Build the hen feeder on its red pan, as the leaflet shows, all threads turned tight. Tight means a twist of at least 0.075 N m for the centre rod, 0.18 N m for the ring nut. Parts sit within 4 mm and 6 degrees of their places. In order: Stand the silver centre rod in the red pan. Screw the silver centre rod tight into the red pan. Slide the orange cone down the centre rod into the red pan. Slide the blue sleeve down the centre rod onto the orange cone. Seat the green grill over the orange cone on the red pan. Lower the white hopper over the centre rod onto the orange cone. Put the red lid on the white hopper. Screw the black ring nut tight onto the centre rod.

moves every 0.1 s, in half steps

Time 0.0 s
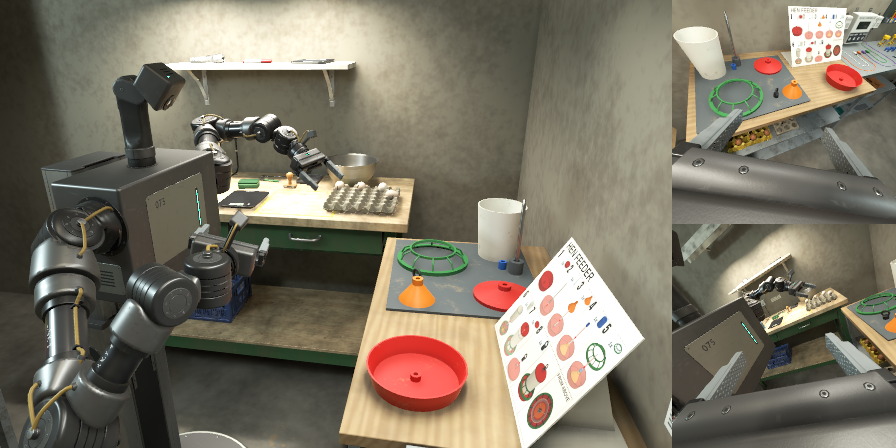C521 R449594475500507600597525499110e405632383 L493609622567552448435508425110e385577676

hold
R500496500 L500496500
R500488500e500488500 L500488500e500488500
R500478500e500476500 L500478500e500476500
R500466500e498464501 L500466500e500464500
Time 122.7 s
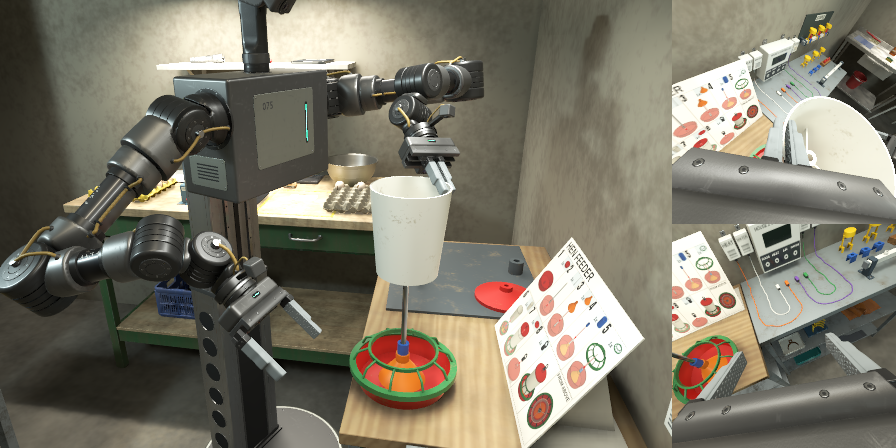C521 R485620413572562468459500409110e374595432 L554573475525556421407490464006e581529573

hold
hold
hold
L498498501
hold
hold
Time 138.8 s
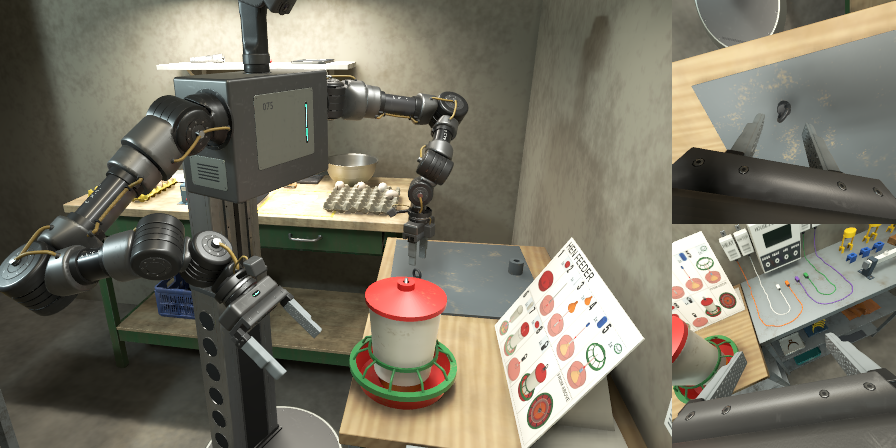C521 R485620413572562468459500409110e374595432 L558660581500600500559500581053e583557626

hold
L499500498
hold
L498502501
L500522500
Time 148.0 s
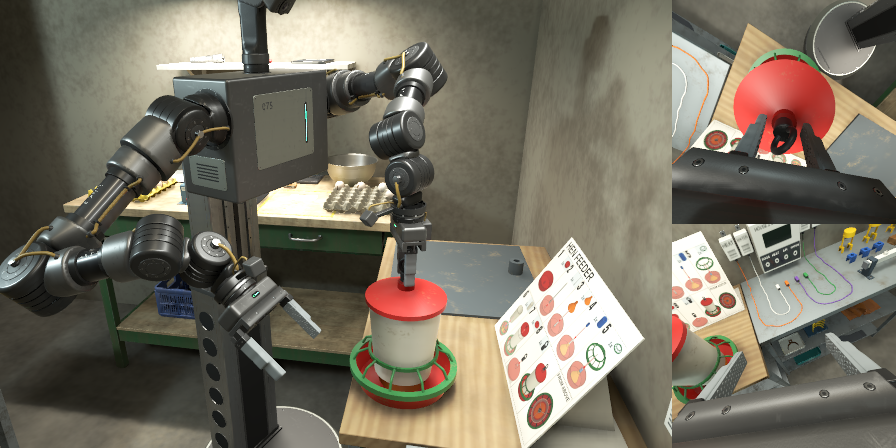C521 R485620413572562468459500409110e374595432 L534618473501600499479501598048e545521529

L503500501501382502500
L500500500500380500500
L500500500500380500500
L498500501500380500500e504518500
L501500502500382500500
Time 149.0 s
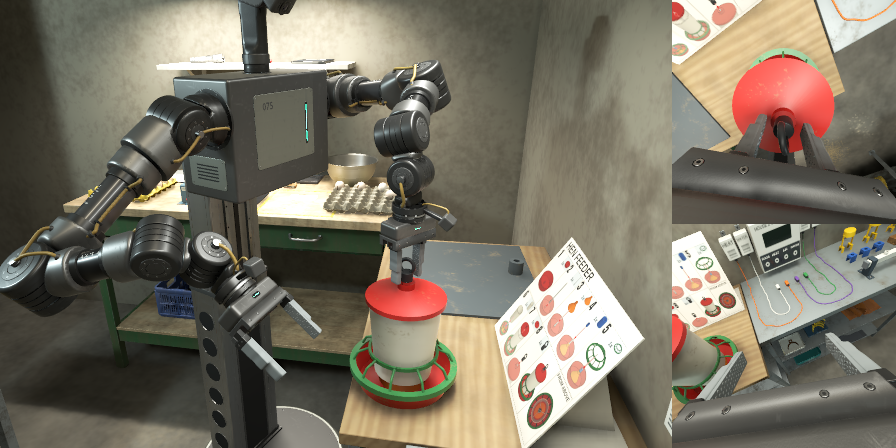C521 R485620413572562468459500409110e374595432 L535617473500600500427500431048e548528529

L500500500500382500500e500500500
L501500502500380500500e500500500
L501500502500382500500e501496502
L500498500500382500500e500500500
L500500500500380500500e501498502
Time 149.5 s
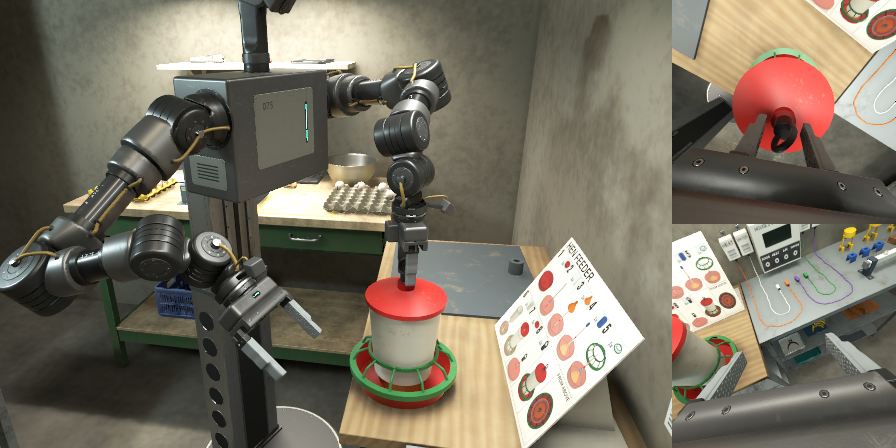C521 R485620413572562468459500409110e374595432 L535617473500600500523500403048e548528529

L500500500501382502500e500502500
L501500502501380502500e500500500
L501498502500380500500e500498500
L500498500500380500500e501496502
L500500500500382500500e500502500
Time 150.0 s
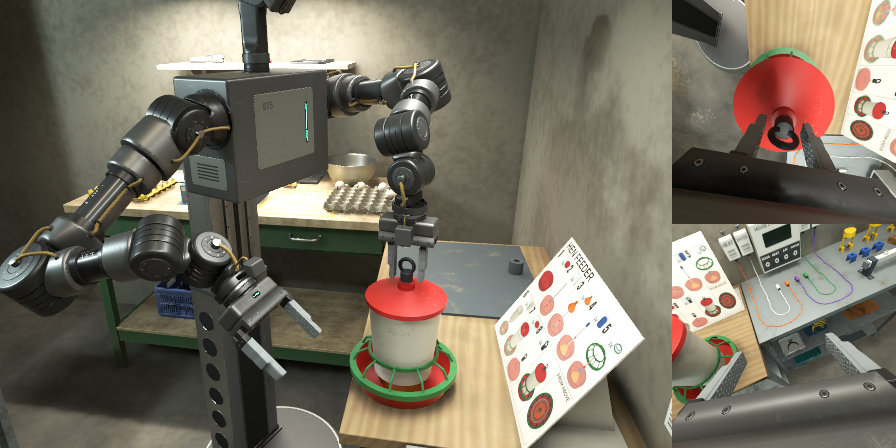C521 R485620413572562468459500409110e374595432 L535617473500600500596500471048e548528529

L501500502500378500500e500500500
L500500500500380500500
L500498500501394502469e506516501
L498500501501436502500
L501500502500476500500
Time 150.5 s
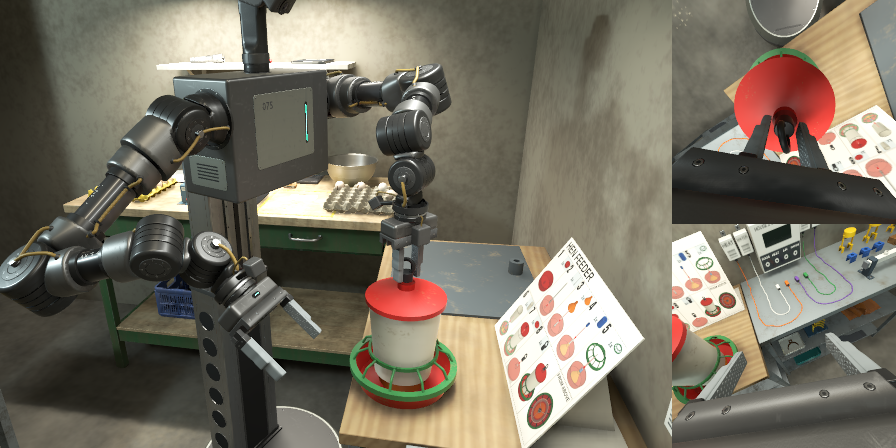C521 R485620413572562468459500409110e374595432 L535617473500600500582500558028e549530529

hold
hold
hold
L500500500500514500500
L500500500500556500500
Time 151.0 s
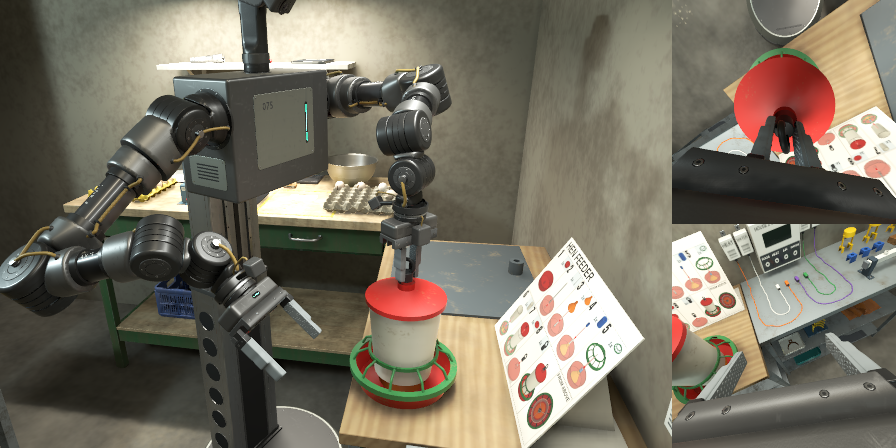C521 R485620413572562468459500409110e374595432 L535617473500600500585500553025e549530529

L498500501500596500500e493474500
L498500501500616500500
L500500500500620500500
L500500500500620500500e488468500
L500500500498620501500
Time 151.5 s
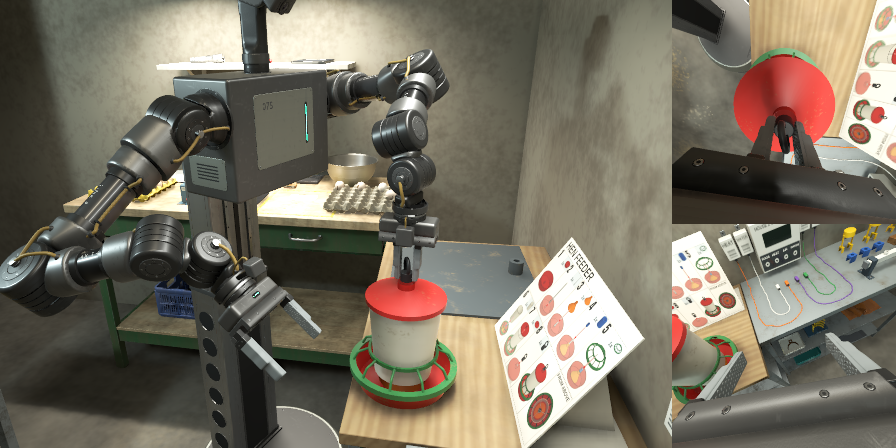C521 R485620413572562468459500409110e374595432 L535617473500600500590500456025e546524529

L500500500498620501500
L500500500499618498500e492486498
L500500500499620498500e498494501
L500500500498620501500e503502501
L500500500498620501500e501496502
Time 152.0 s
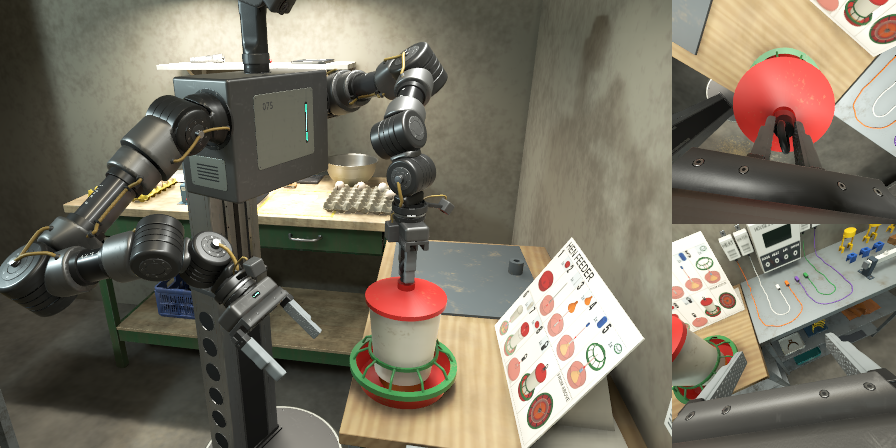C521 R485620413572562468459500409110e374595432 L535617473499600500506501400025e544520528

L500500500498620501500e501498502
L500500500497620499500e500498500
L500500500497622499500e506506501
L500500500498620501500
L500500500498620501500e500498500
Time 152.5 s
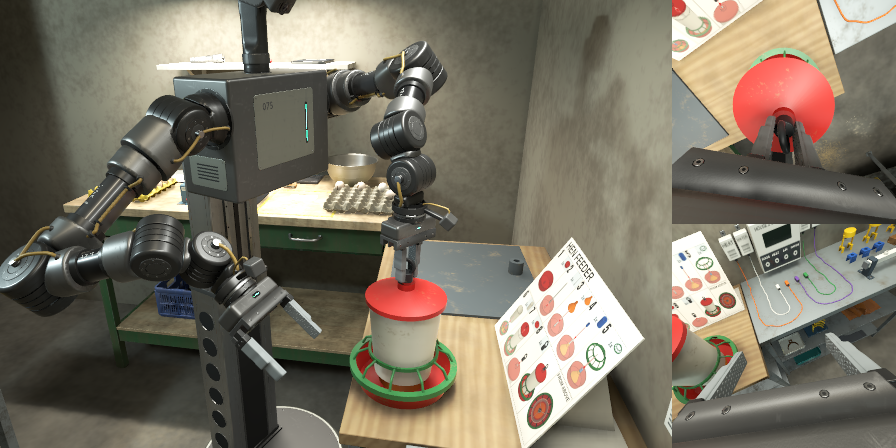C521 R485620413572562468459500409110e374595432 L535617473500600500416500446025e544520528

L500500500498620501500e503502501
L500500500498618501500e506506501
L500500500498618501500e504502502
L500500500498620501500e503504501
L500500500500622500500e500502500
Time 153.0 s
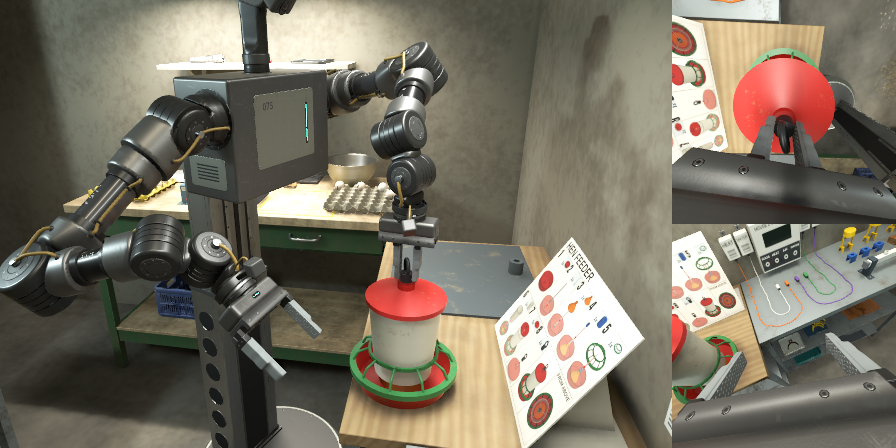C521 R485620413572562468459500409110e374595432 L535617473500600500411500546025e545520529

L499500498500618500500e500502500
L500500500500618500500e500500500
L500500500500618500500e500500500
L500500500500620500500e500500500
L500500500500606500500
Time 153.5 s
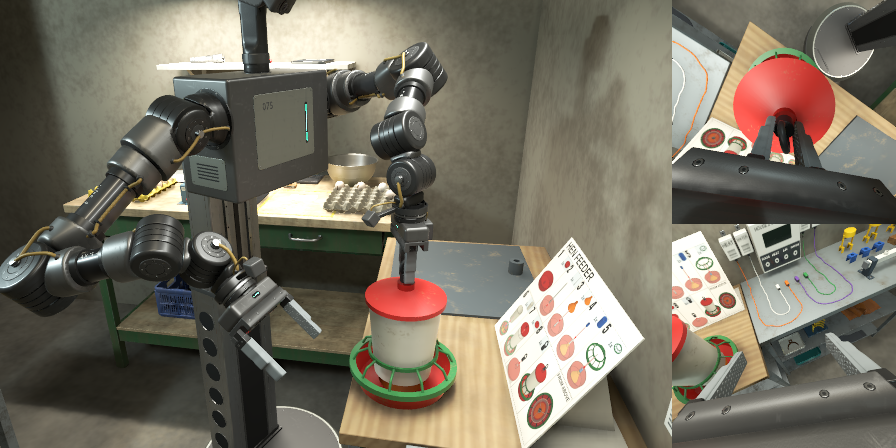C521 R485620413572562468459500409110e374595432 L535618473500600500495500600025e544520528

L498500501498564501500
L498500501498524501500
L500500500500504500500
hold
hold
hold
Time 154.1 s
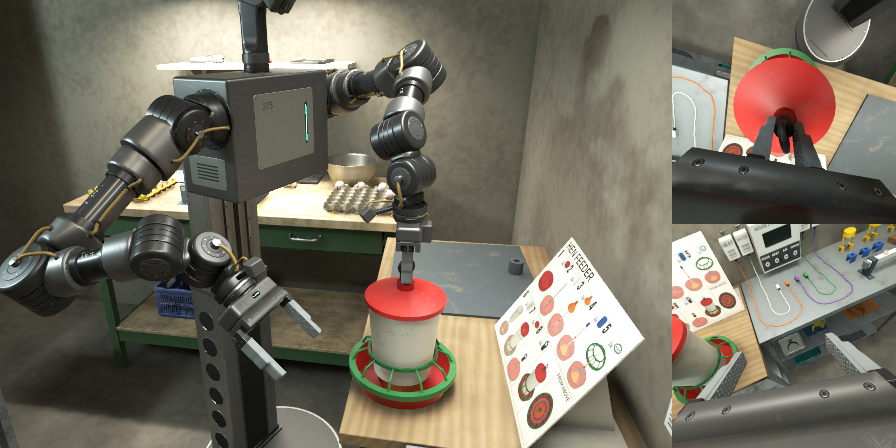C521 R485620413572562468459500409110e374595432 L535618473500600500514500599025e544519528

hold
L501500502
hold
hold
L501500502500500500523
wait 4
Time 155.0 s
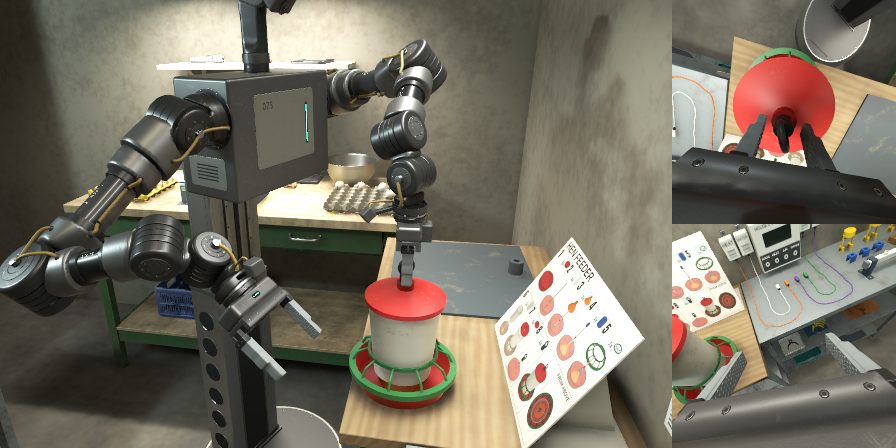C521 R485620413572562468459500409110e374595432 L535618473500600500514500599048e544519528

hold
L500500500500498500500
L500500500500468500500
L500500500500424500500
L501500502500392500500
L501500502500384500500
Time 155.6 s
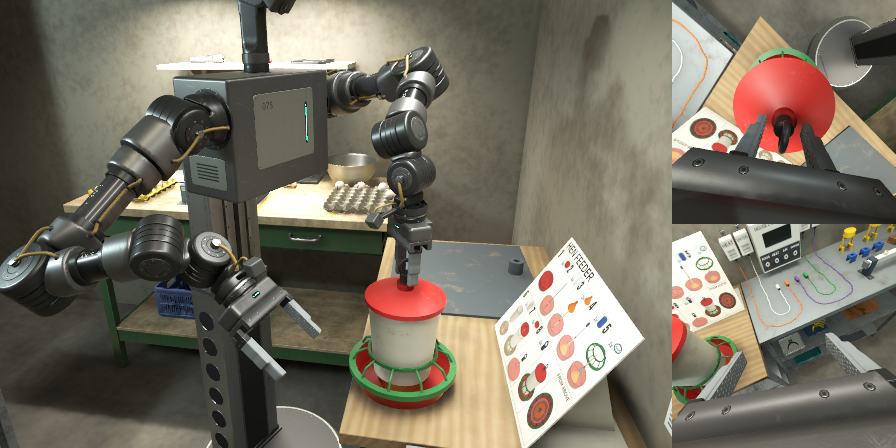C521 R485620413572562468459500409110e374595432 L535618473500600500460500592048e546522529

L503500501500384500500
L500500500500384500500
L500500500500384500500
L500500500500384500500e502512499
L501500502501384502500e500500500
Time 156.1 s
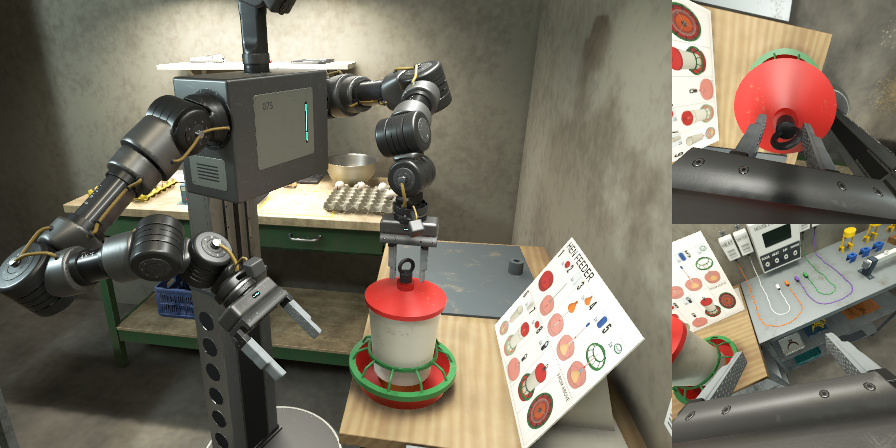C521 R485620413572562468459500409110e374595432 L535618473500600500403500524048e549529530

L498500501501382502500e496496498
L498500501502382499500e500502500
L500500500502384499500e500502500
L500500500500384500500e500500500
L500500500500382500500e501498502
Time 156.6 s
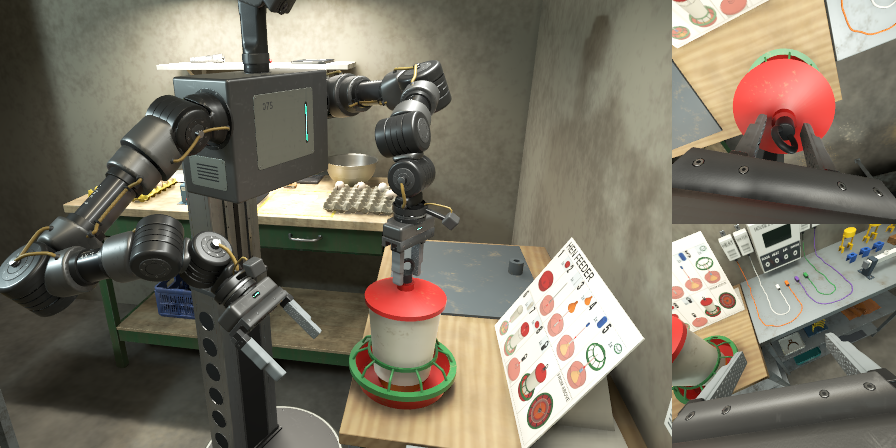C521 R485620413572562468459500409110e374595432 L535618473500600500437500422048e549529529

L501498502500382500500e501496502
L501498502500382500500e500498500
L501500502500384500500e499502498
L498500501501382502500e499504498
L500500500501382502500e499504498
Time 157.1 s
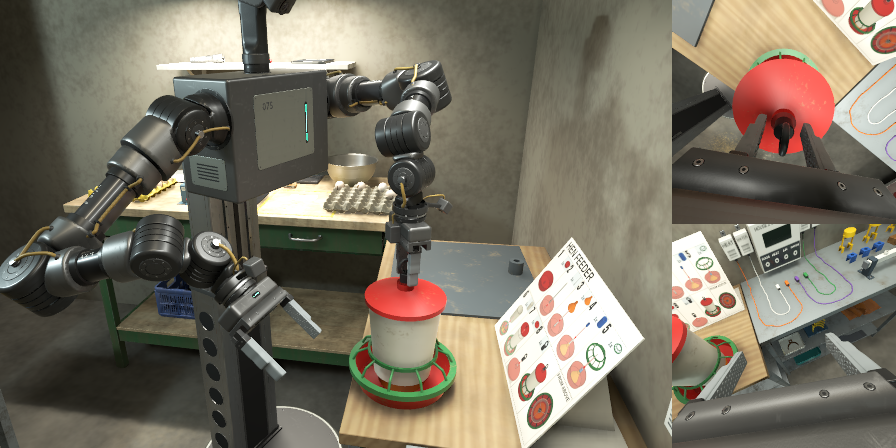C521 R485620413572562468459500409110e374595432 L535618473500600500535500406048e549529530

L500500500500384500469e496496498
L500500500500416500500
L498500501500460500500
hold
hold
hold
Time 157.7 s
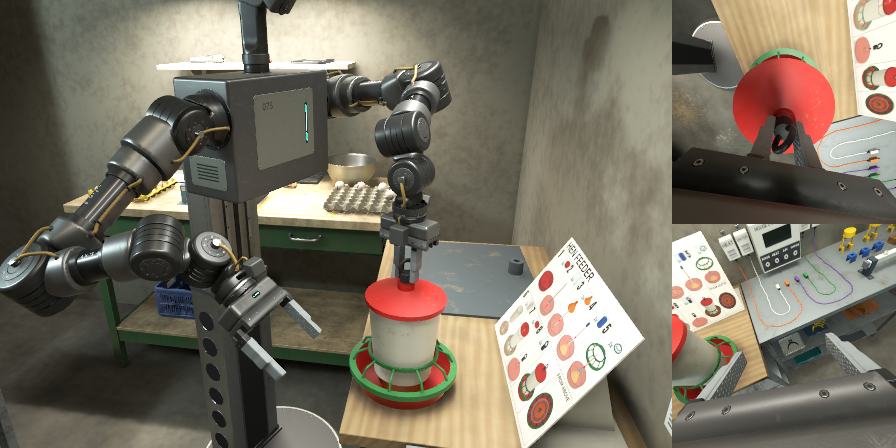C521 R485620413572562468459500409110e374595432 L535618473500600500574500433025e549529529

hold
L501500502500532500500
L501500502500578500500e492476498
L500500500500608500500
L500500500500616500500
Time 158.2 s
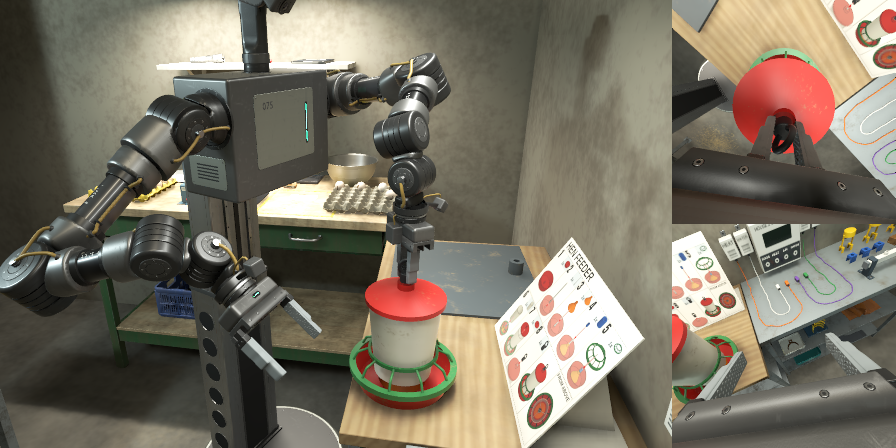C521 R485620413572562468459500409110e374595432 L535618473500600500529500404025e547525529

L501500502500616500500
L499500503499618498500
L499500503499616498500e490480499
L499500503500618500500e496492500
L501500502500618500500e500500500
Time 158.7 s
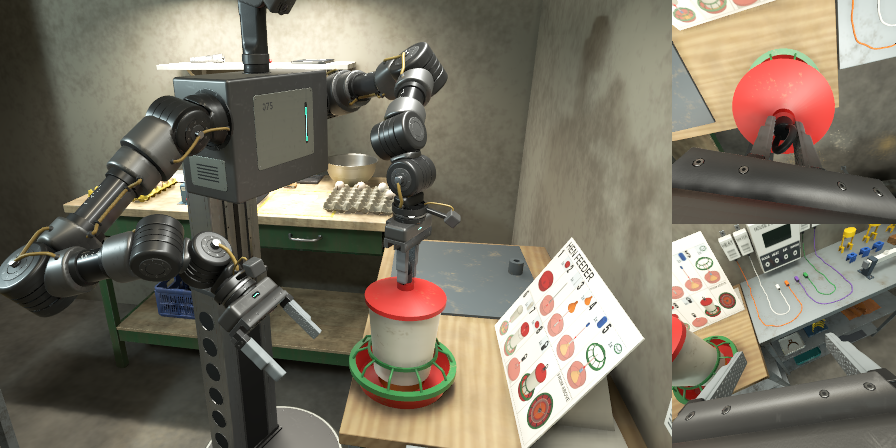C521 R485620413572562468459500409110e374595432 L535618473500600500433500426025e545520529

L501500502500616500500e504502502
L501500502498616501500e504500502
L503500501498616501500e503502501
L503500501500618500500e504504502
L500500500498616501500e499500498
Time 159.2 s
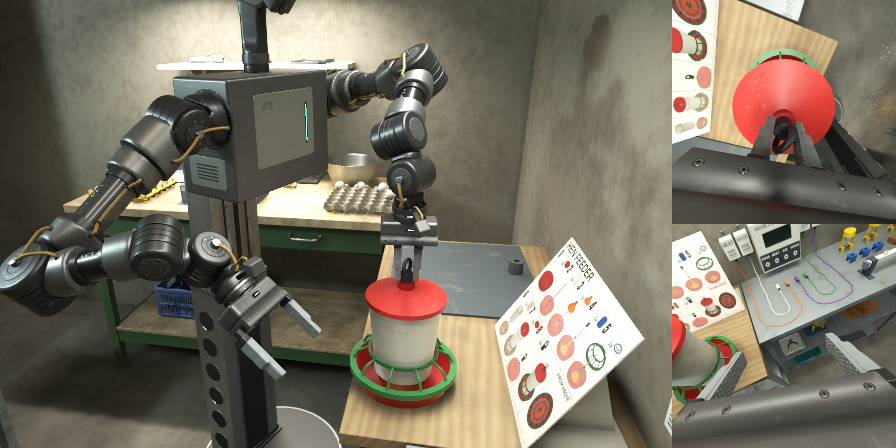C521 R485620413572562468459500409110e374595432 L535618473500600500402500519025e545521529

L500500500498616501500e500498500
L500500500500618500500e500500500
L500500500500616500500e501500502
L502500499498618501500e498494501
L502500499498618501500e500498500
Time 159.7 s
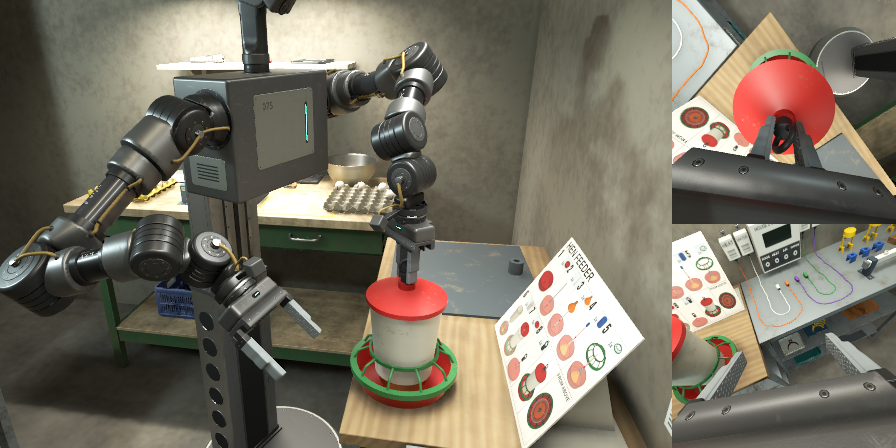C521 R485620413572562468459500409110e374595432 L535618473500600500466500594025e545520529

L500500500500616500500
L500500500499584498500
L500500500499538498500
L499500498500510500500
hold
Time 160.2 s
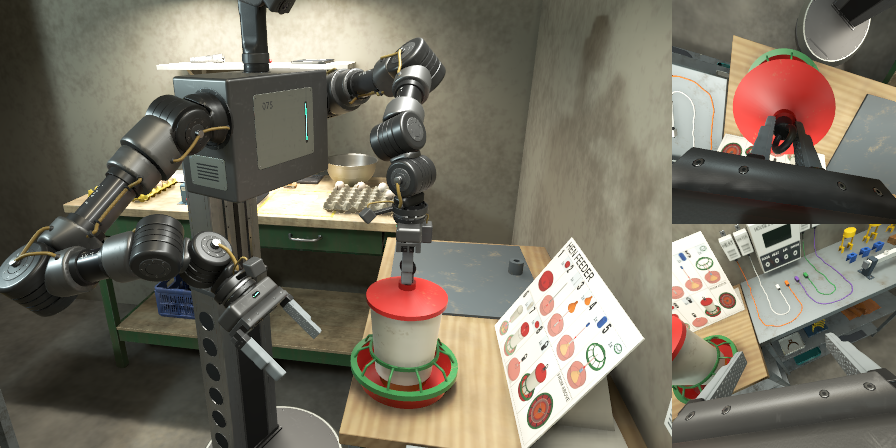C521 R485620413572562468459500409110e374595432 L535618473500600500514500599025e543518528

hold
hold
L500500500498500501523
hold
hold
L500500500500500500500
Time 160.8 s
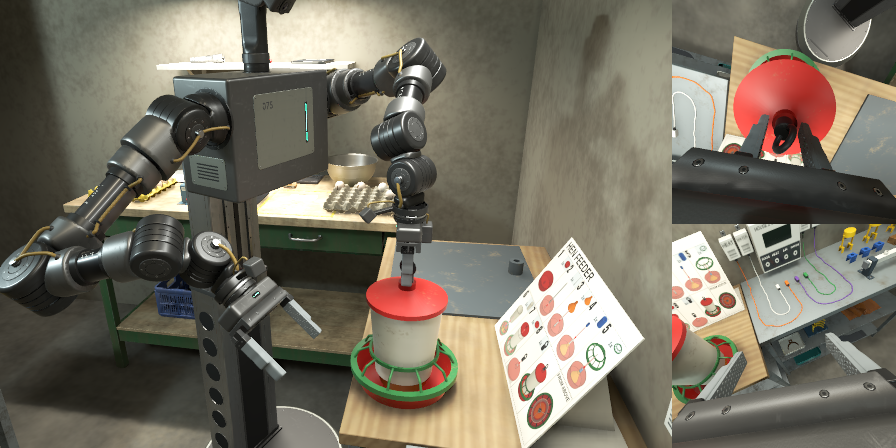C521 R485620413572562468459500409110e374595432 L535618473500600500514500599048e543518528

hold
hold
L500500500500486500500
L500500500500442500500
L501500502500400500500
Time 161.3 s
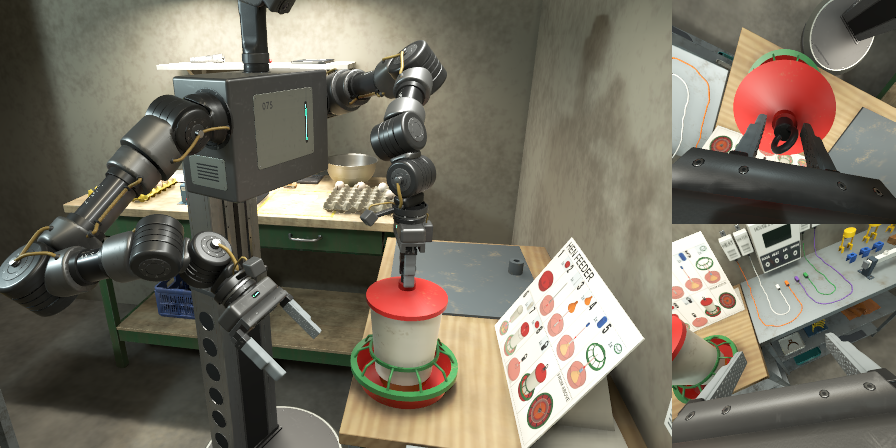C521 R485620413572562468459500409110e374595432 L535618473500600500489500599048e544519528

L501498502500380500500
L501500502500374500500
L500500500500376500500
L500500500500376500500
L500500500501376502500e508524502
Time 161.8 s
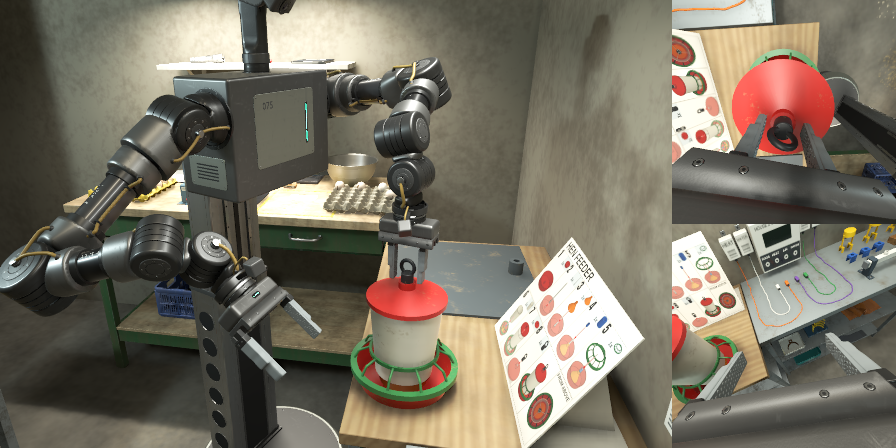C521 R485620413572562468459500409110e374595432 L535618473500600500406500535048e548527529

L500500500501376502500e503510501
L500500500502378499500e500504500
L501500502502378499500e500500500
L498500501500376500500e500500500
L500498500500376500500e500500500
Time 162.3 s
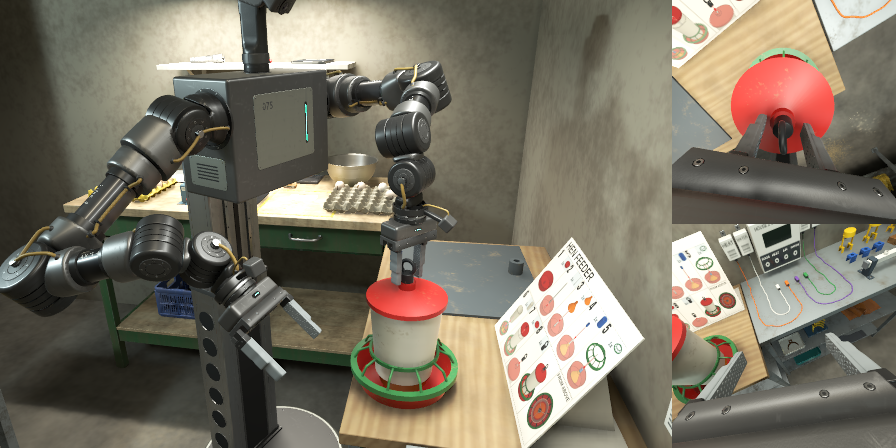C521 R485620413572562468459500409110e374595432 L535618473500600500426500433048e549529529

L500500500500376500500e501498502
L501500502500376500500e500498500
L499500503500376500500e500500500
L498498501501376502500e500500500
L500500500501376502500e496496498
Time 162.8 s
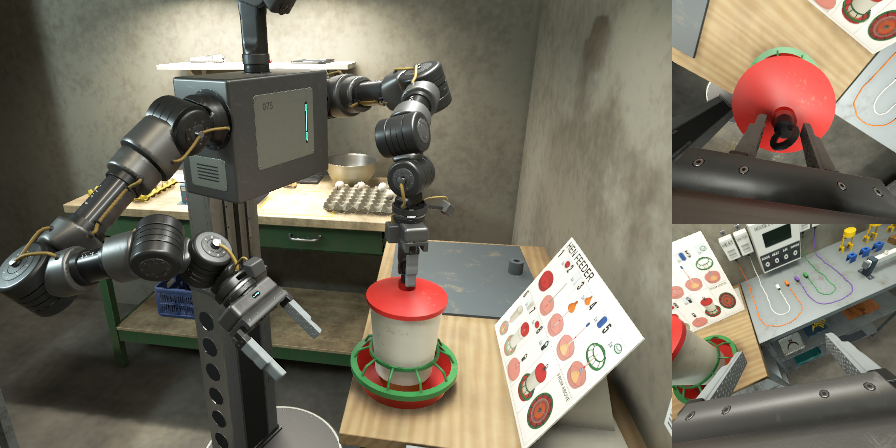C521 R485620413572562468459500409110e374595432 L535618473500600500525500403048e549529530

L500500500500374500500e500500500
L501500502502376499500e500502500
L501500502501376502500e500498500
L500500500501376502500
L500500500500374500500e500502500
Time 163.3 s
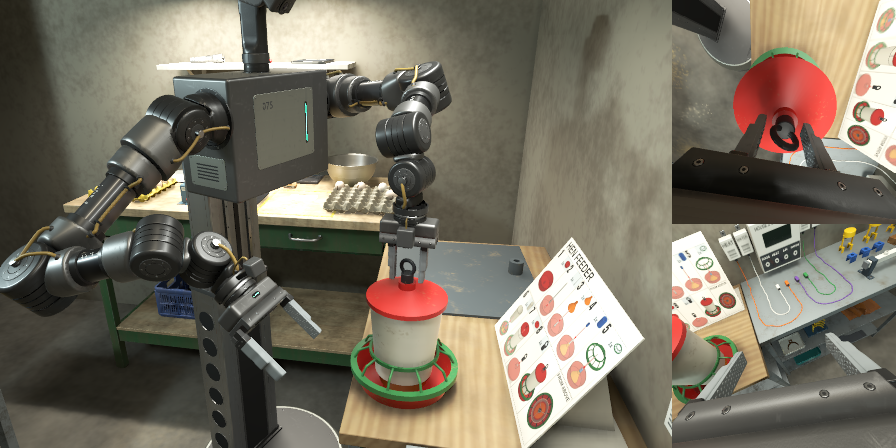C521 R485620413572562468459500409110e374595432 L535618473499600500598501478048e549529529

L500500500500376500500e496496498
L500498500500390500469
L498500501500434500500e500500500
L501500502500476500500
hold
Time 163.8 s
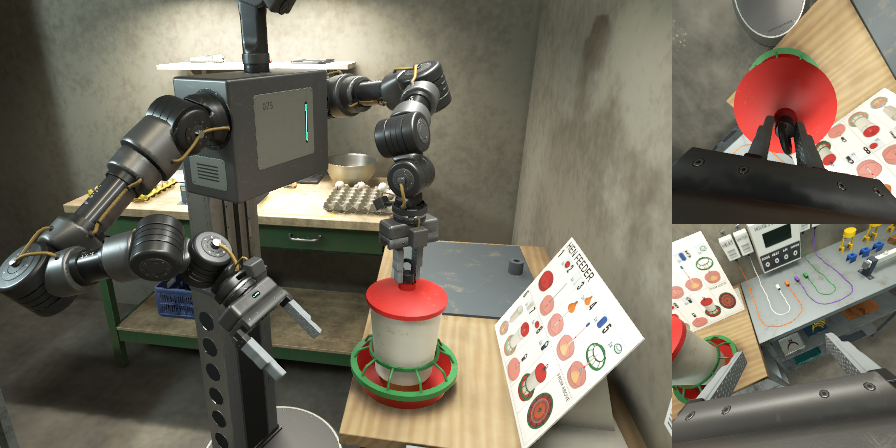C521 R485620413572562468459500409110e374595432 L535618473500600500592500539025e549529529

hold
hold
L498500501500514500500
L498502501500556500500
L500504500500596500500
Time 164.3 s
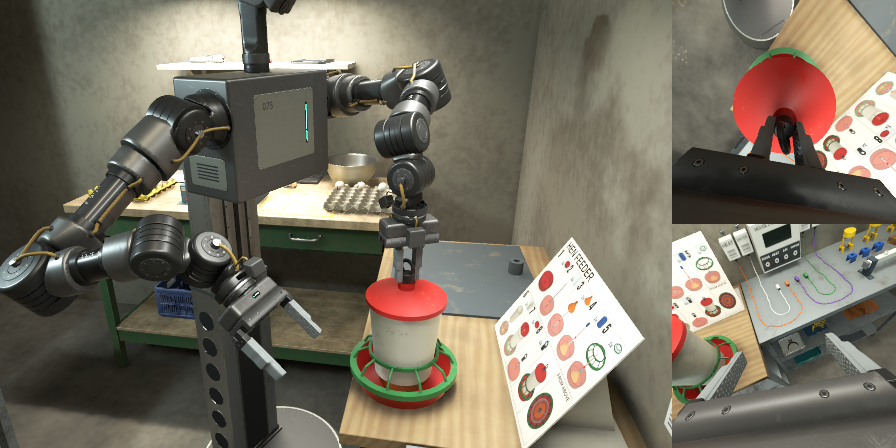C521 R485620413572562468459500409110e374595432 L535618473500600500599500515025e548528529

L500504500500616500500
L500506500500618500500
L500506500500618500500e483470496
L500506500500622500500e486476497
L501506502500620500500e493492497
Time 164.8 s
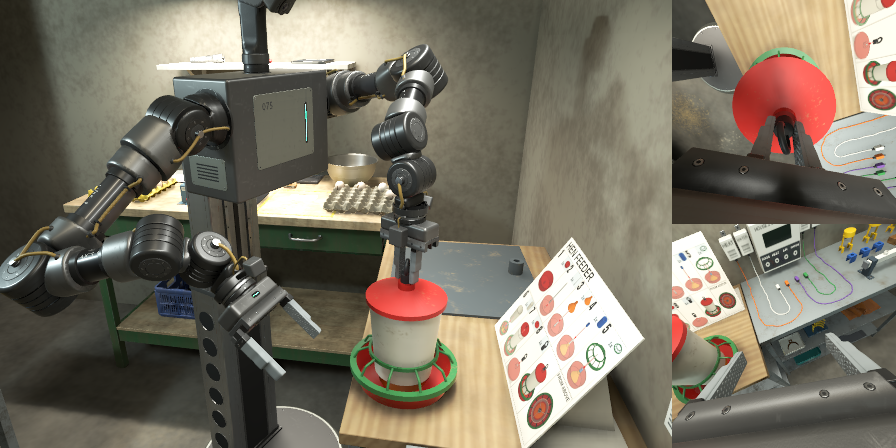C521 R485620413572562468459500409110e374595432 L535618473500600500563500422025e545521529

L500506500500620500500e500502500
L500506500500620500500e500502500
L500506500500622500500e500504500
L500506500498618501490e503504501
L500506500498620501500e503504501
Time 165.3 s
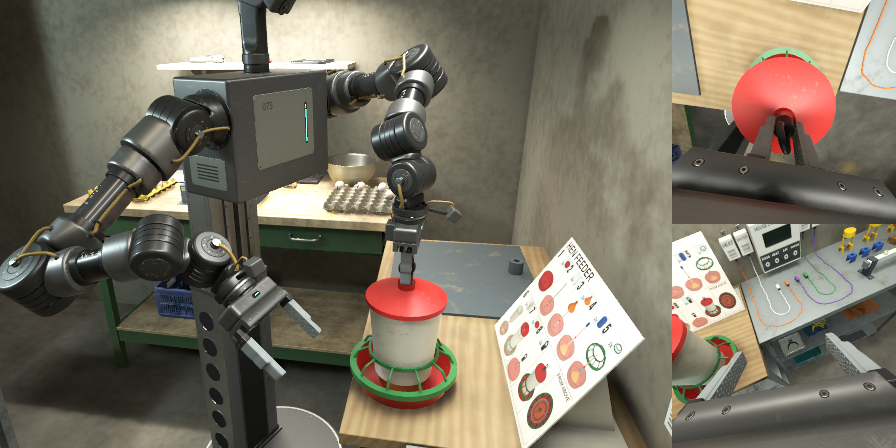C521 R485620413572562468459500409110e374595432 L535618473500600500464500407025e545521528

L500506500498620501500e503502501
L500506500499620498500e503506501
L500506500497620499500e503504501
L500506500498618501500e500500500
L500506500500618500500e500502500
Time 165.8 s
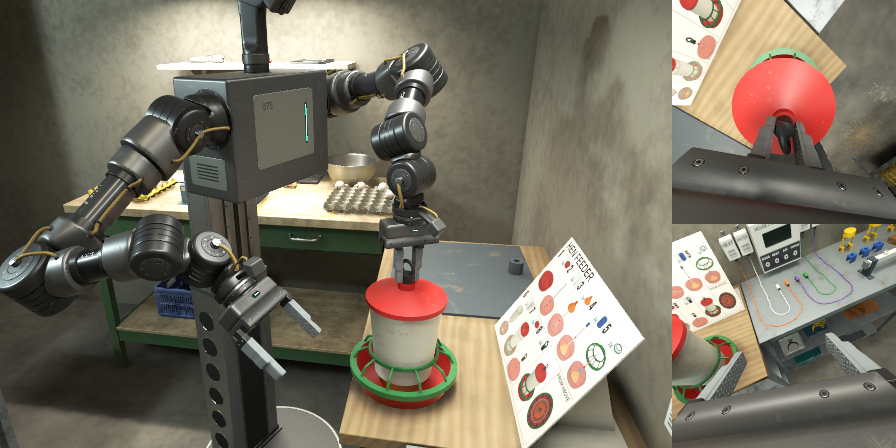C521 R485620413572562468459500409110e374595432 L535618473500600500401500485025e545521528

L500506500500618500500e504512500
L500506500500614500500
L500506500500606500500e500502500
L500508500500596500500
L500508500500586500500e502508499
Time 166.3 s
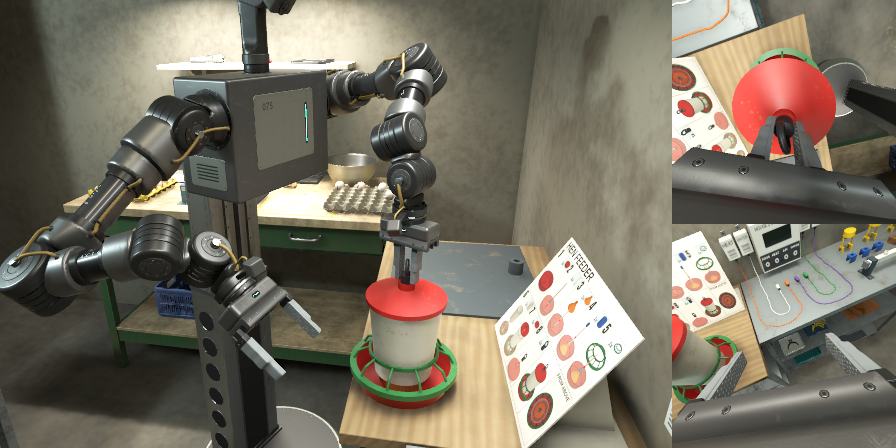C521 R485620413572562468459500409110e374595432 L535618473500600500429500570025e545521528

L500510500500578500500e504512500
L500510500500572500500e503514498
L500508500500560500500e499504498
L500508500500548500500
L500508500500528500500
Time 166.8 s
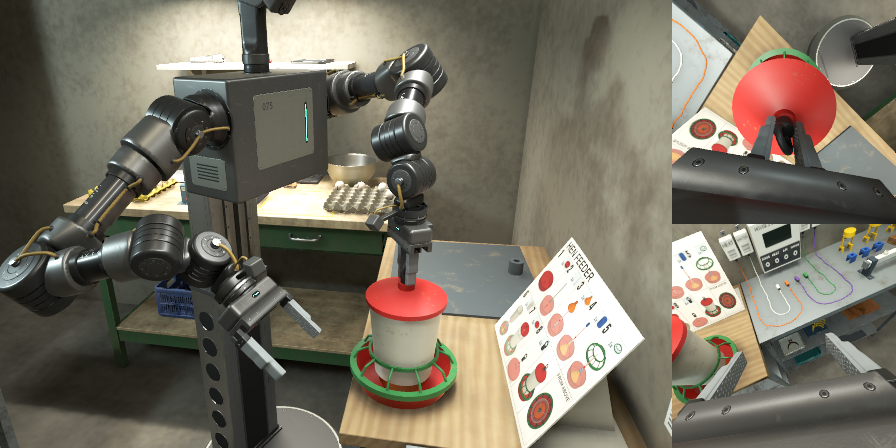C521 R485620413572562468459500409110e374595432 L535619473500600500470500596025e545521528

hold
hold
L500506500
L500504500500502500523
L500502500
hold
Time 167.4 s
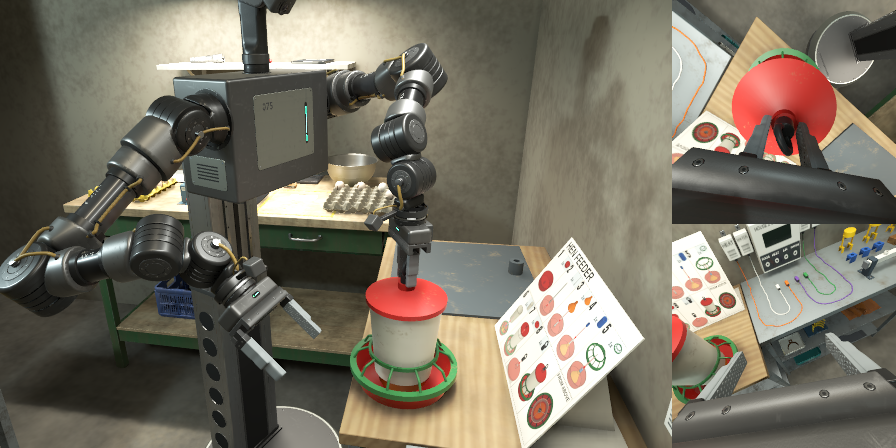C521 R485620413572562468459500409110e374595432 L535619473500600500475500597043e545521528

hold
L499494503
L499468503
L499440503
L497420511496500498500
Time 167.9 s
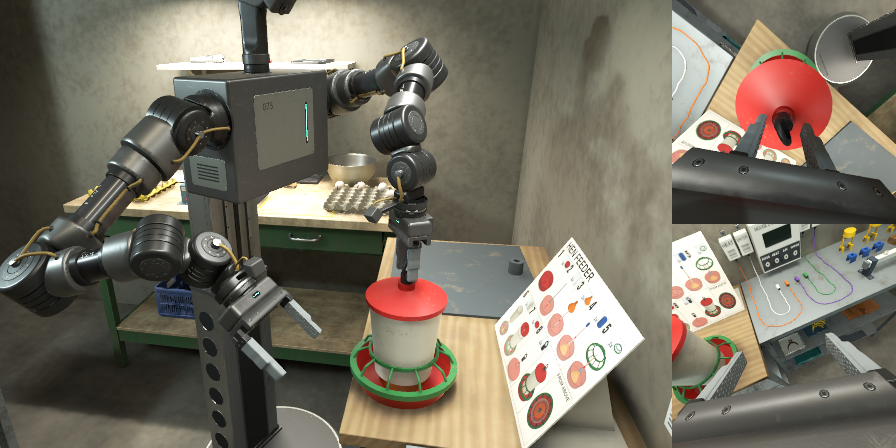C521 R485620413572562468459500409110e374595432 L535613473500600500475500597048e544516530

L492420529491500496500
L484444554482500494500
L478472578474500493500
L473490590470500493500
L473492590469500491500
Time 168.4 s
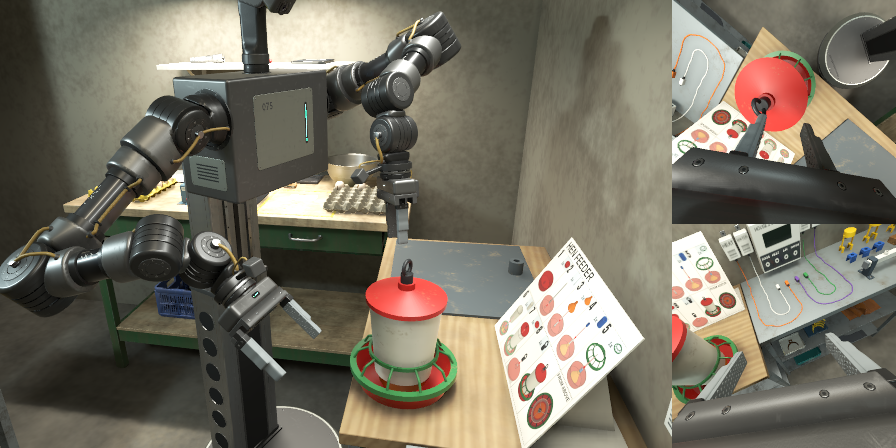C521 R485620413572562468459500409110e374595432 L530601487506598482476519595048e556504545

L476494579474500493500
L478494563480500494500
L486496537489500497500
hold
hold
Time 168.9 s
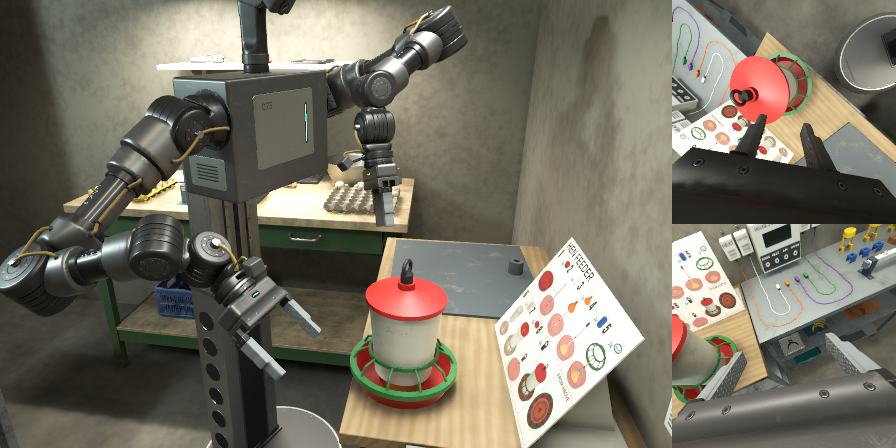C521 R485620413572562468459500409110e374595432 L526599500510594467477534591048e561501553

hold
hold
hold
hold
hold
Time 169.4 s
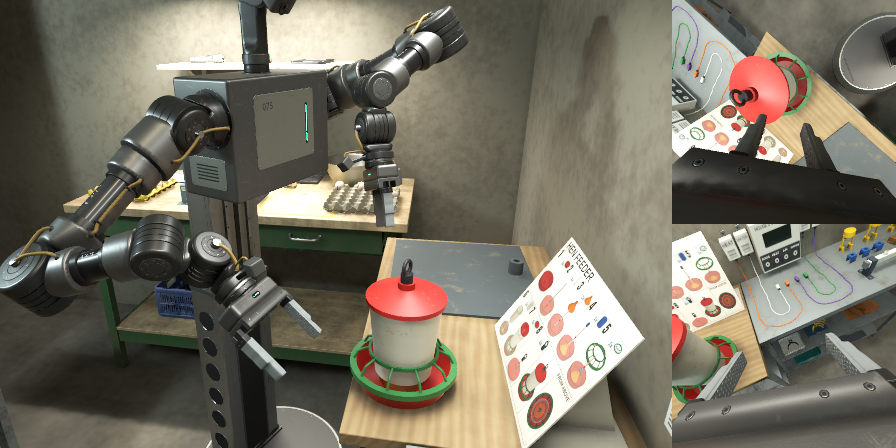C521 R485620413572562468459500409110e374595432 L526600500510594468477534591048e560501553

hold
hold
hold
hold
hold
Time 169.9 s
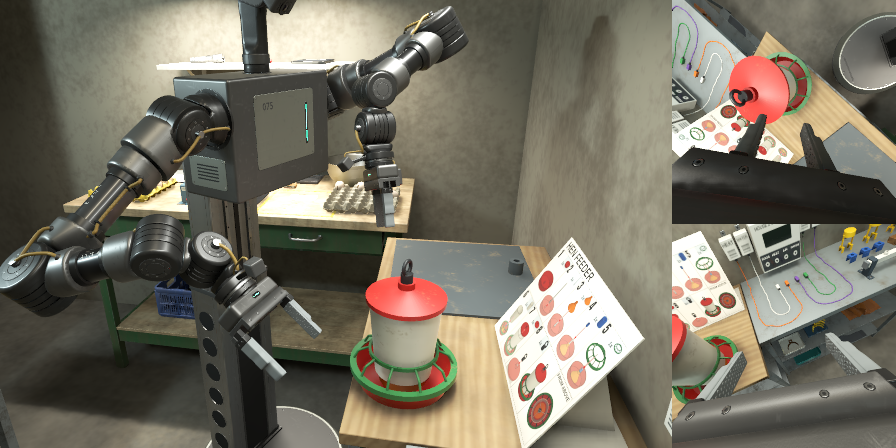C521 R485620413572562468459500409110e374595432 L526600500510594468477534591048e560501553

hold
hold
hold
hold
hold
